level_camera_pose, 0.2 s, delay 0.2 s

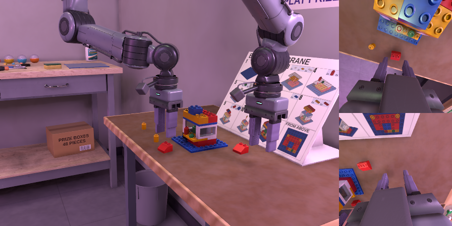R 239 270 742, 0 100 0, 55 0 -83, 43. L -9 271 843, 0 100 0, 59 0 -80, 42. Base. Camera 332, 0 25 97, 100 -1 0
R560567435500600500555500417043 L498568461500600500559500420042 B500500500

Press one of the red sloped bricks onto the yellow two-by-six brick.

L498574461
